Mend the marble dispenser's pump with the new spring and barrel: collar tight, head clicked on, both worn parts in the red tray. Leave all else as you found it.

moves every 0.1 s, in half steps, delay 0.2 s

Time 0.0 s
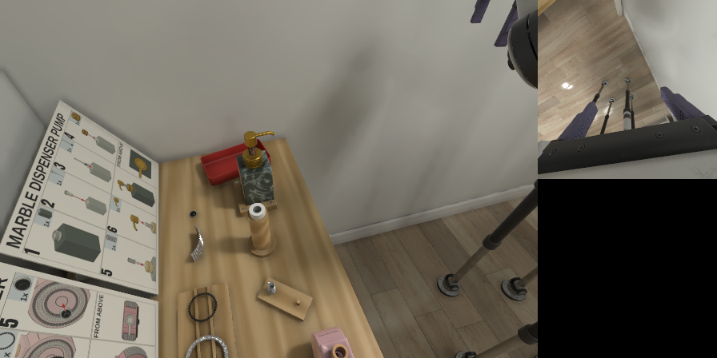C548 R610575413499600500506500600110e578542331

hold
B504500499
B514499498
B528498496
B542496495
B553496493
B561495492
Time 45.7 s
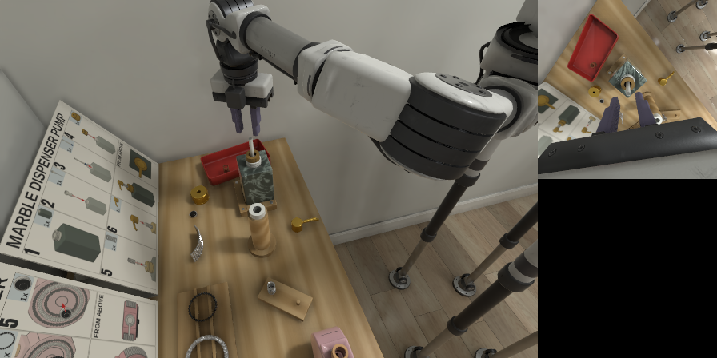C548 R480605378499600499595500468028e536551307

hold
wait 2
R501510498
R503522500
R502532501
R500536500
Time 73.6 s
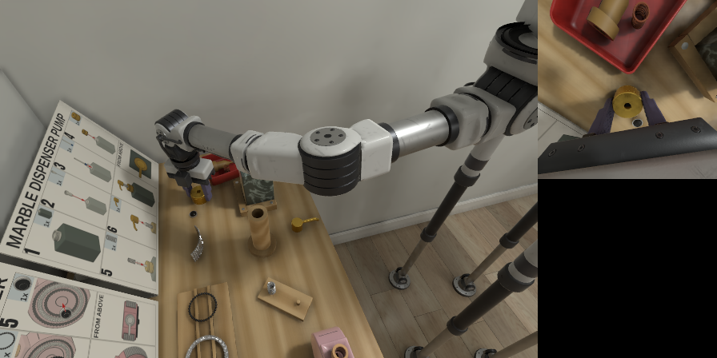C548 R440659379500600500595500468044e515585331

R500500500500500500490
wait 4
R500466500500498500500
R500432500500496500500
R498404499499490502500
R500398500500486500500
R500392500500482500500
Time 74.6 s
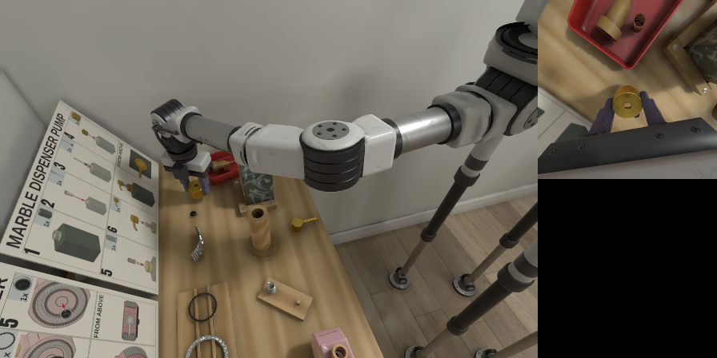C548 R440650379500600500596500470044e515582330

R506394499500482500500e503454500
R520398500500482500500
R538406500501482498500
R562420498501482498500
R580436499498484499500
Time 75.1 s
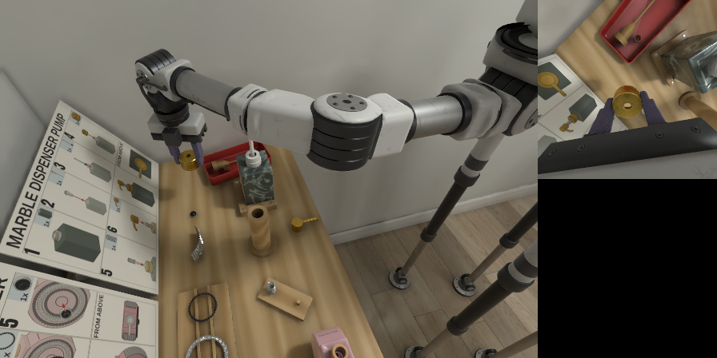C548 R442624379499600500599501485044e517569328

R591446500498484499500
R594450500501482498500
R597454500501482498500
R595458498501484498500
R581474500500486497500
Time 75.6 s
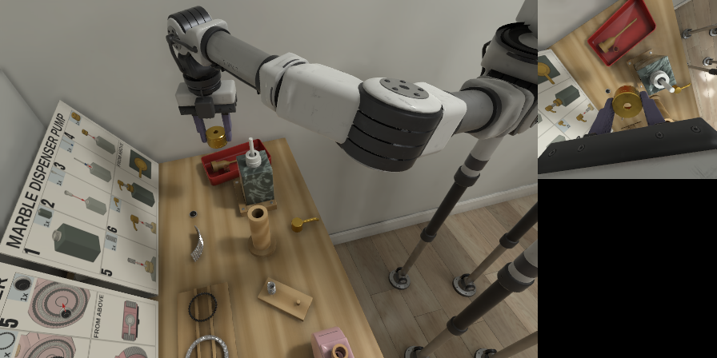C548 R464608378499600500600501501044e527557316

R564492499500486497500
R536506500
R513508500
hold
hold
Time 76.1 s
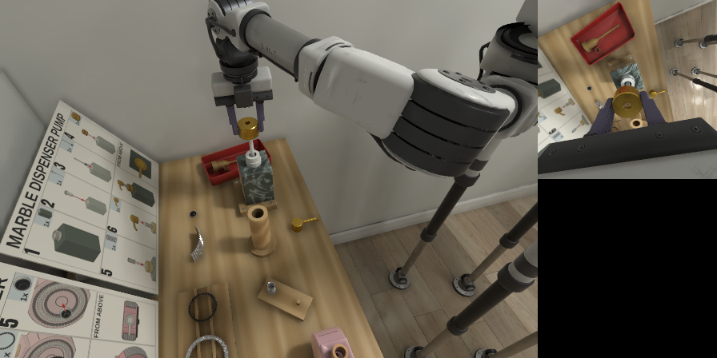C548 R480604378500600500599500511044e536550307

hold
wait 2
R500518500
R500534500
R500542500
R500538500
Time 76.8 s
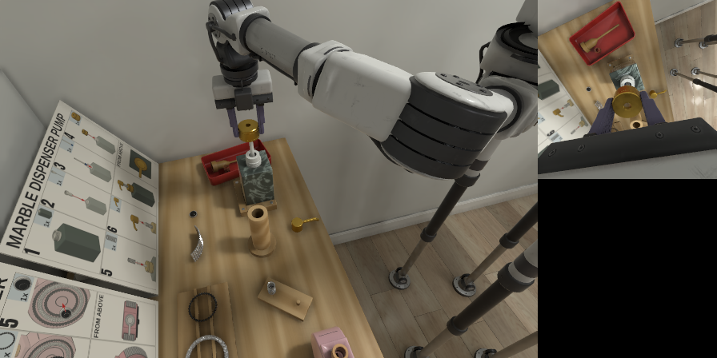C548 R480607378500600500599500511044e536551307

R500532500
R500526500
R500522500e497518495
R500518500
R500512500
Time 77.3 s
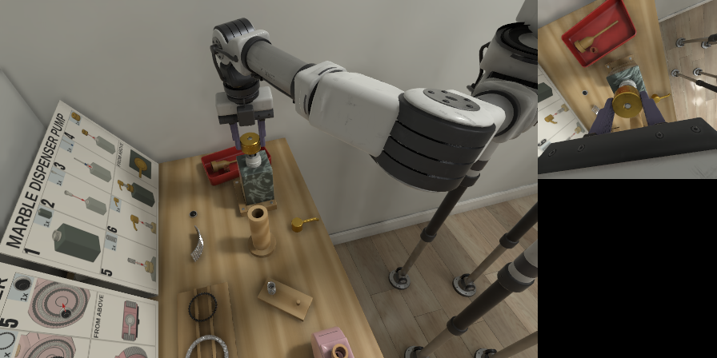C548 R480615378500600500599500511044e535555306

hold
hold
hold
R500516500
R500532500
R502538501
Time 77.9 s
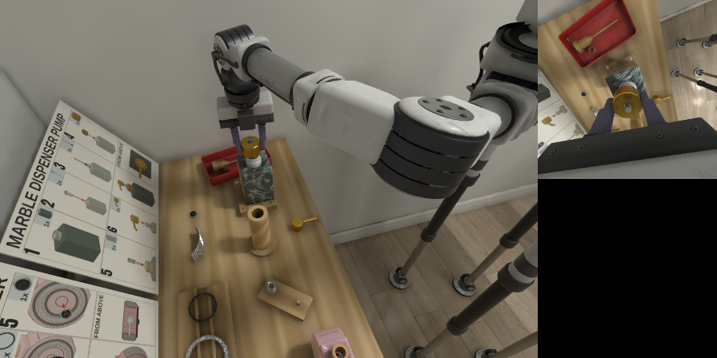C548 R480617378500600500599500511044e535557306

R500530500502506501500
R500518500502542501500
R498508499500582500500
R498504499500604500500
R498504499502608501500
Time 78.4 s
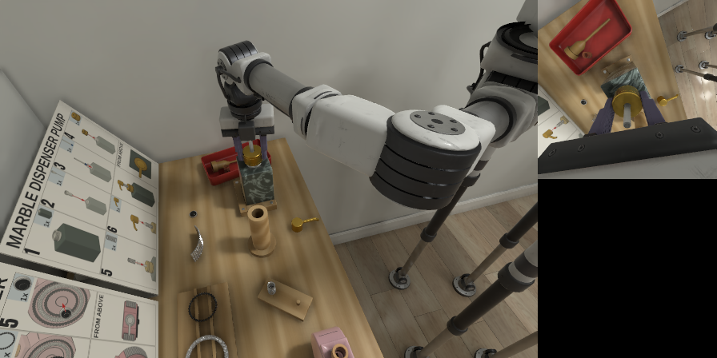C548 R480624378500600500600500492044e534561305

R497504500502608501500
R497504500500610500500
R497504500501610498500e495530496
R497504500503610500500
R497504500503610500500
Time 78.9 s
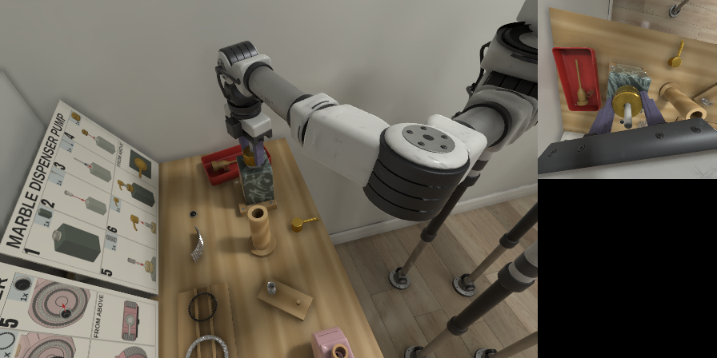C548 R480624378500600500552500414044e533565305

R497504500503610500500
R499504502501610498500
R499504502501608498500
R499504502501608498500
R499504502501610498500
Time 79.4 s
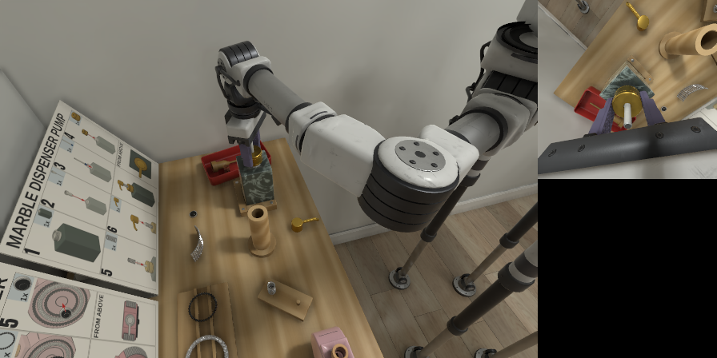C548 R480625378500600499460499409044e532570304

R500504500501610498500
R500504500502610497500e497522500
R500504500502610497500
R500504500500610497500
R500502500500610497500
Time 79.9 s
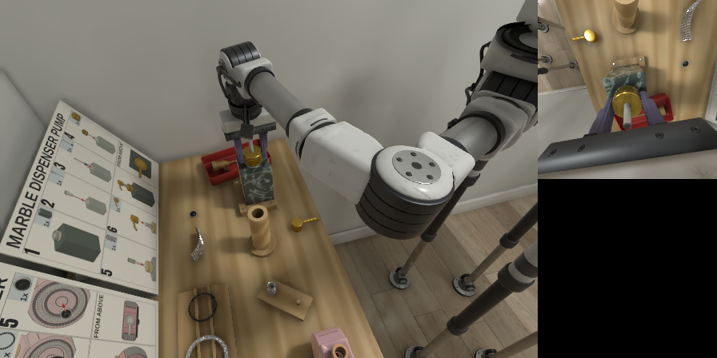C548 R480625378499600500402499480044e532573304

R500502500500610497500
R500502500500610497500
R500502500500610497500
R500502500500608497500
R500502500500608497500
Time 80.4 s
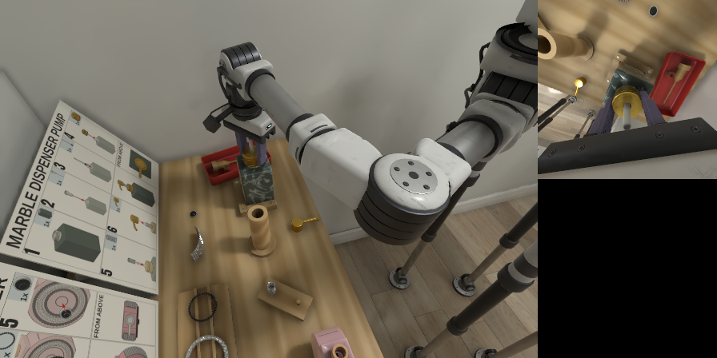C548 R480625378499600500428499569044e532576304

R500502500498610499500
R500502500498606499500e496512505
R500502500498586499500
R500502500498560499500
R500502500498532499500
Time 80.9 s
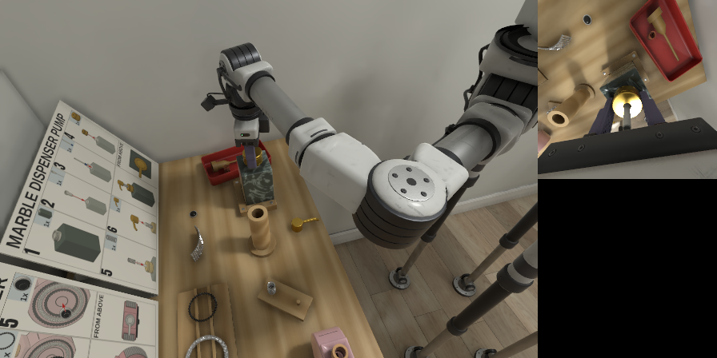C548 R480625378499600501513499599044e532579304

R500502500498512499500
hold
hold
R500502500498500499512
hold
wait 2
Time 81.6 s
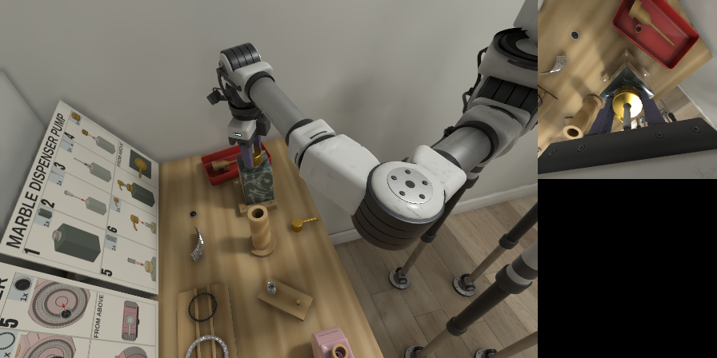C548 R480625378499600501533500594044e531580304

hold
hold
R498498499500492500500
R498500499500456500500
R497500500500418500500
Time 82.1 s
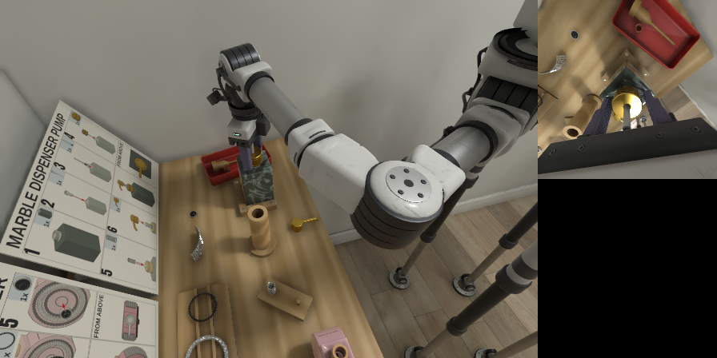C548 R480625378500600500533500594056e531580304

R500500500497396500500
R500500500497392500500
R500500500500392500500
R500500500500390500500
R500500500500390500500
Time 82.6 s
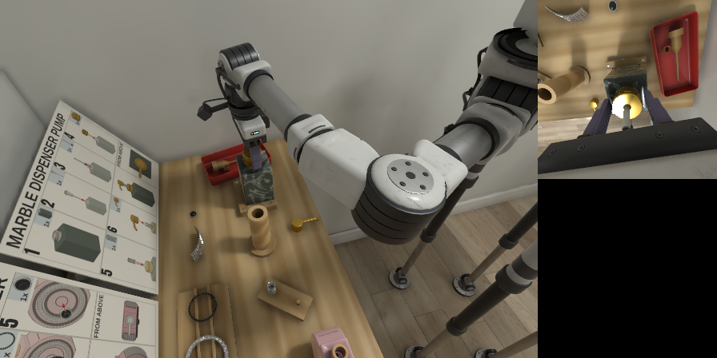C548 R480625378500600499459501591056e531577304

R500500500499390502500
R500500500499392502500e503490500
R500498500500392500500
R500500500500392500500
R500500500500390500500
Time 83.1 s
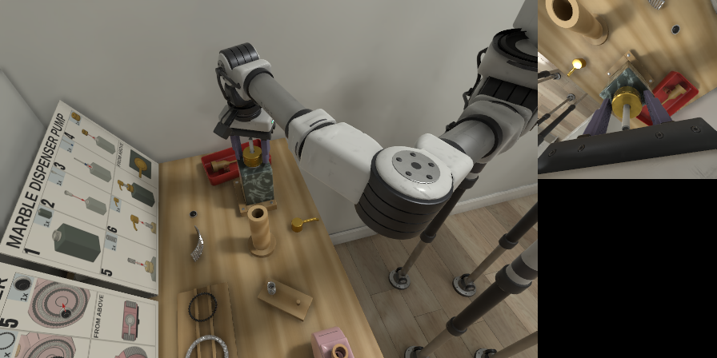C548 R480625378500600499402500518056e532574304

R500500500499390502500
R500500500499390502500e503486500
R500500500500392500500
R500500500500392500500
R500500500500390500500
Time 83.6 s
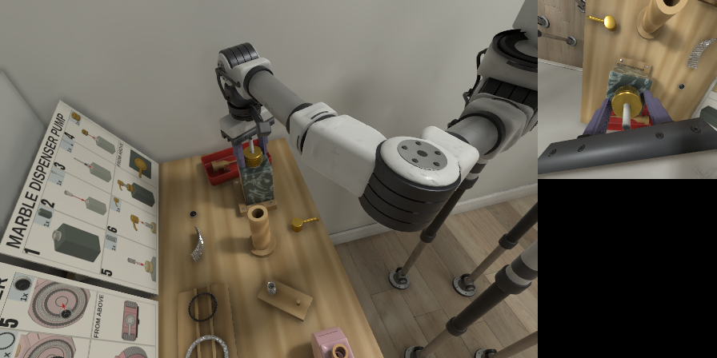C548 R480625378500600500430500429056e533570304

R500500500500390500500
R500500500500392500500
R500498500497396500500
R500500500498414499500e500488503
R500500500500438500500
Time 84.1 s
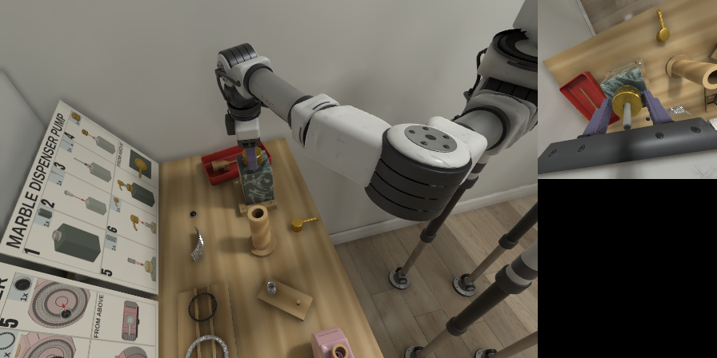C548 R480625378500600501518500402056e534565305

R500500500500468500500
R500500500
hold
R500500500500500500460
R500500500500500500460
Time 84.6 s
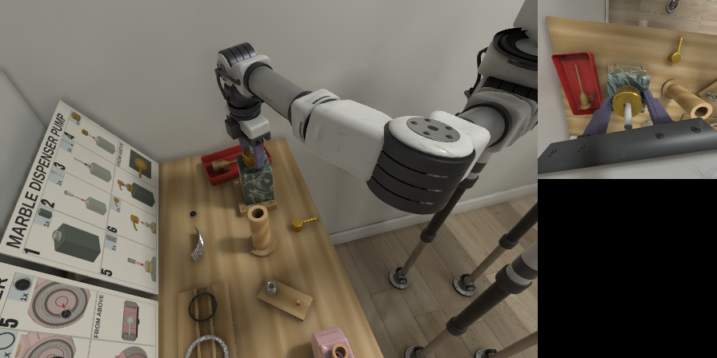C548 R480625378500600500553500415056e534563305

R500500500500500500460
hold
R500500500500500500460
R500500500500500500490
R500500500500508500490
R500500500500544500490
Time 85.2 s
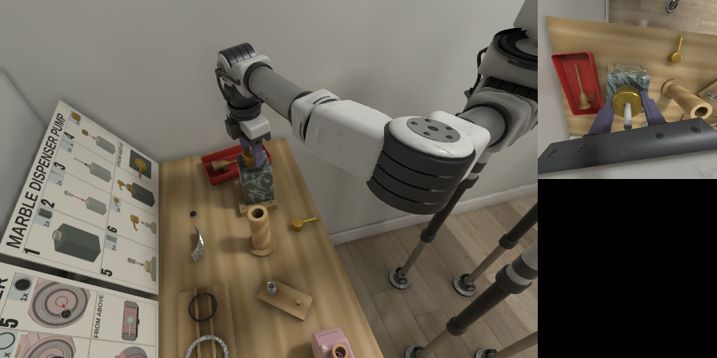C548 R480625378500600500553500415045e534563305

R500500500500582500500
R500500500500604500500
R500502500503608500500
R500502500501608498500
R500502500501608498500
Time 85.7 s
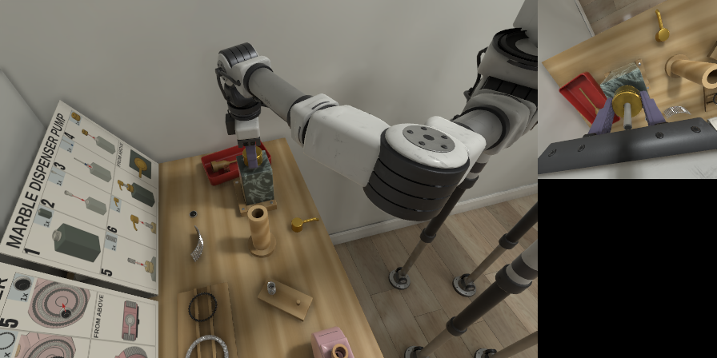C548 R480625378500600500498500400045e533565305

R500502500501610498500
R500502500503610500500
R500502500503610500500
R500502500501608498500
R498502499501608498500e496526499
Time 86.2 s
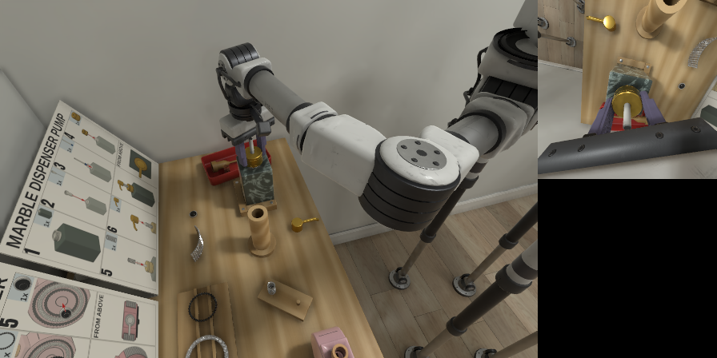C548 R480625378499600499417499445045e532570304

R498502499502610497500
R498502499501610498500
R501502498501610498500
R500502500501610498500
R498502499500608497500
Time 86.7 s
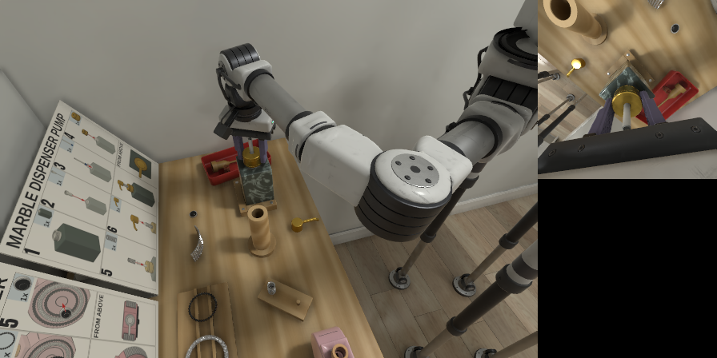C548 R480625378499600500407499537045e532575304

R498502499498608499500
R500502500498610499500
R500502500498610499500
R499502502500606497500
R499502502500586500500
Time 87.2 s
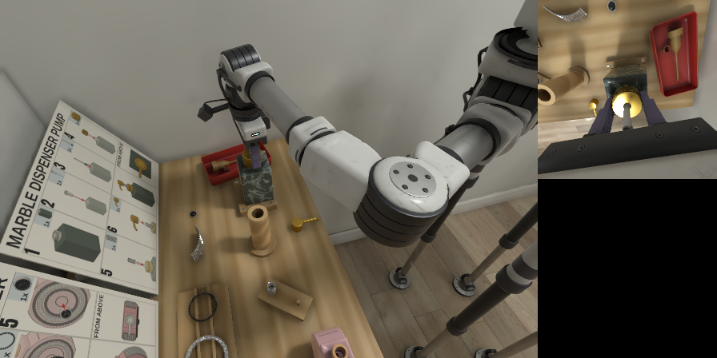C548 R480626378499600500468499595045e532578304

R499502502500560500500
R499502502500532500500
hold
hold
hold
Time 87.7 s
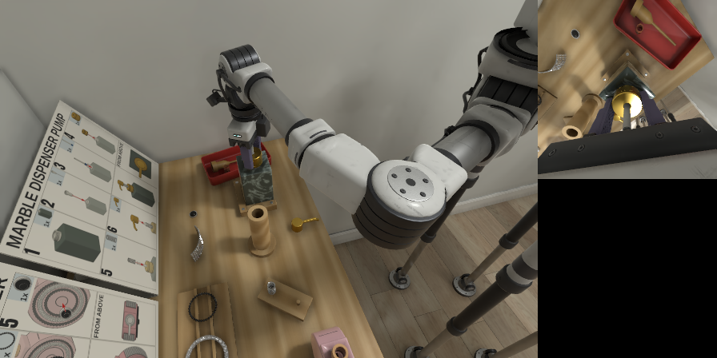C548 R480626378500600500533500594045e531579304

R499500502500500500511
hold
hold
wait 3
R500500500500476500500e499502502
R500500500498436499500
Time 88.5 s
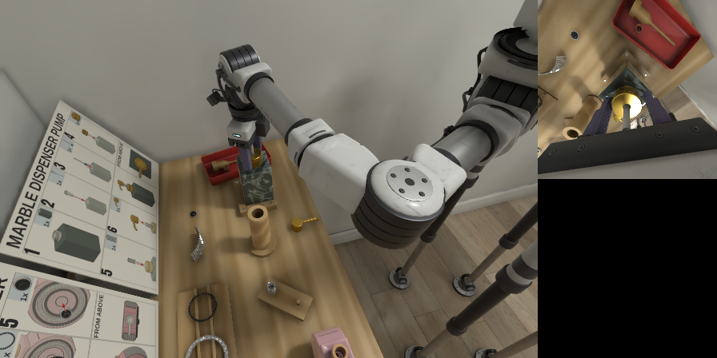C548 R480626378500600500533500594056e531579304

R500500500498404499500
R500500500499392502500
R500500500499390502500
R500500500500390500500e500496500
R500500500500392500500
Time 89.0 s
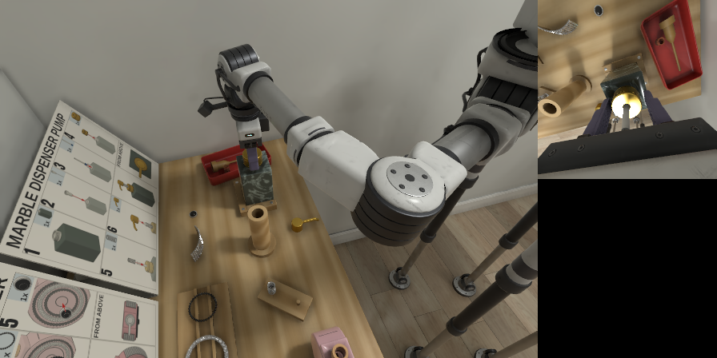C548 R480626378500600500477500597056e531578304

R500502500500392500500
R500500500499392502500
R500500500500390500500
R500500500500390500500
R500500500500390500500
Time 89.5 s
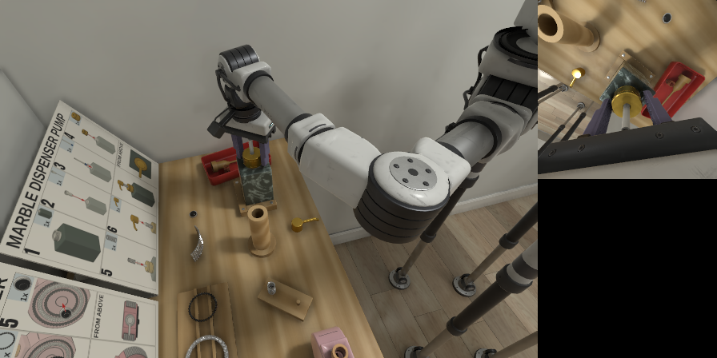C548 R480626378500600500407500536056e532575304

R500498500497392500500
R500500500498392499500
R500500500500392500500
R500500500499390502500
R500500500499390502500
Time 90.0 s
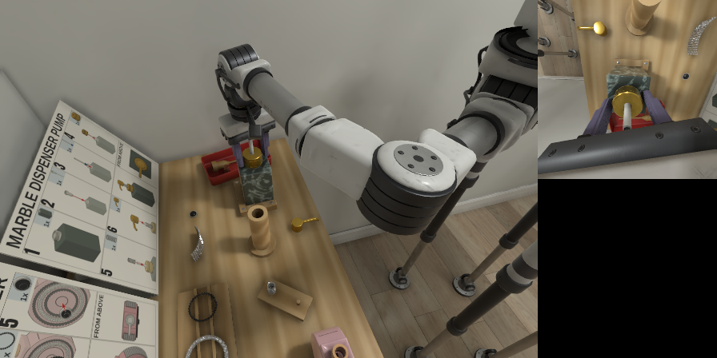C548 R480626378501600500417500444056e532571304

R499500502500390500500
R500500500500392500500
R500500500500392500500e503486502
R500500500499404502500
R500500500499426502500
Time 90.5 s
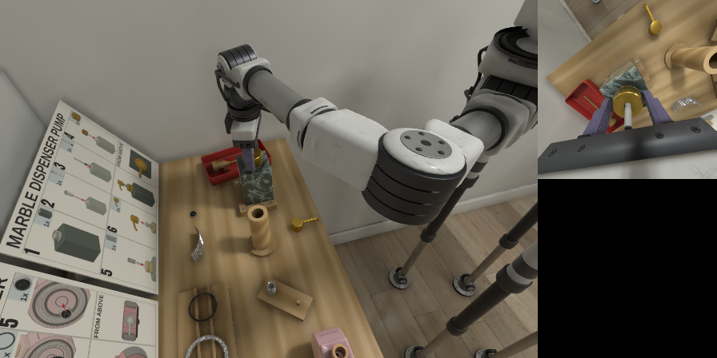C548 R480626378500600500499500400056e533566305

R500498500500454500500
hold
R500500500500494500500
hold
R500500500500500500460
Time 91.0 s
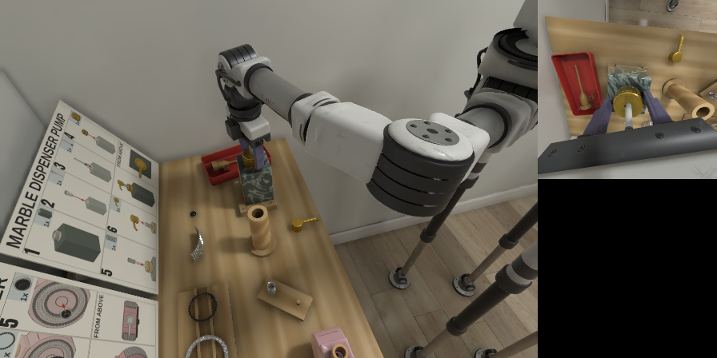C548 R480626378500600501552500415056e534564305

R500500500500502500460
R500500500500500500460
hold
R500500500500500500460
R500500500500502500490
R500500500500524500490
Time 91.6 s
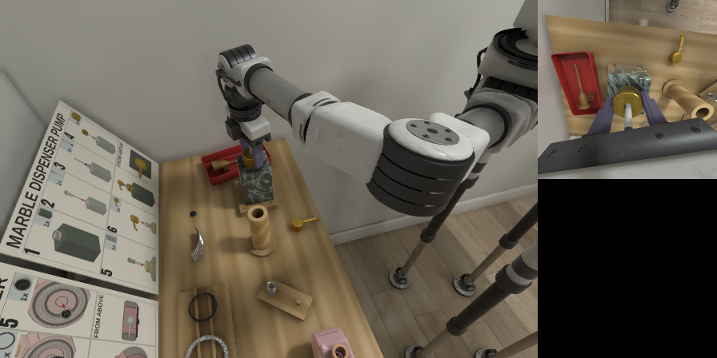C548 R480626378500600500553500415045e534564305

R499500502500564500490
R499500502500596500500
R499500502500608500500
R499500502500610500500
R499500502501610498500
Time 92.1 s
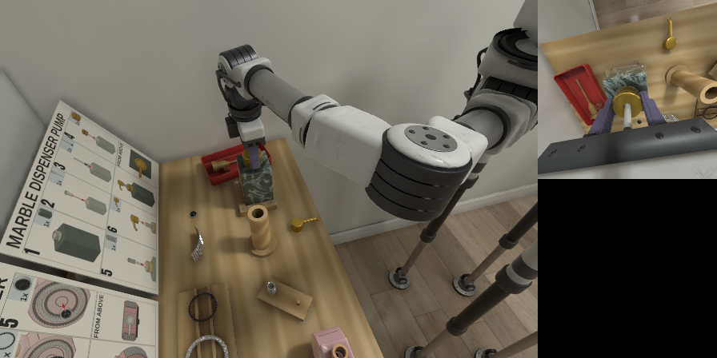C548 R480626378500600500517500402045e533566304

R499500502501610498500e496524499
R499502502501610498500
R500502503501610498500
R500502503501608498500
R500502503501610498500
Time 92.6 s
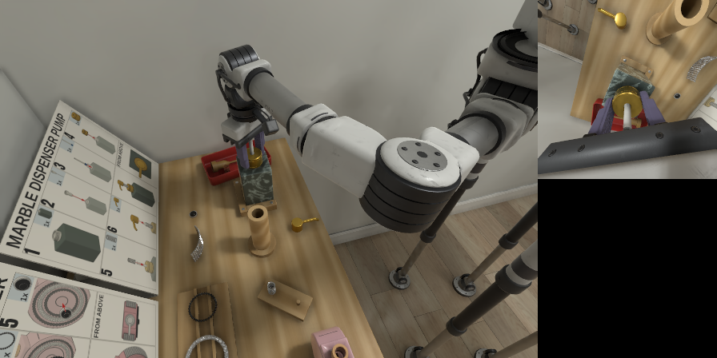C548 R480626378500600500429500430045e533571304

R500502503501610498500
R500502503501610498500
R500502503502610497500
R500502503502610497500
R500502503501610498500
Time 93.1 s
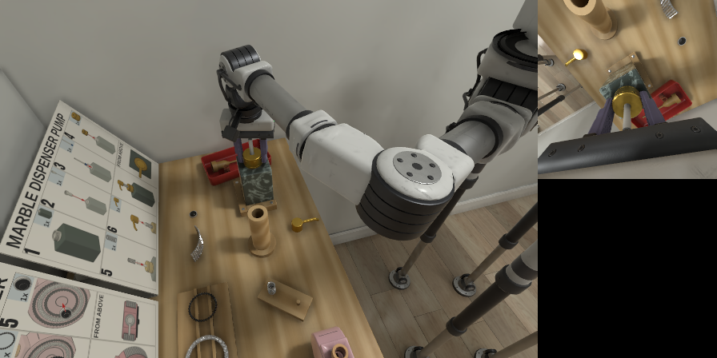C548 R480626378499600499402499518045e532574304

R500502503501610498500
R500502503500610497500
R500502503500610497500
R500502503501610498500
R500500500501596498500e497518500
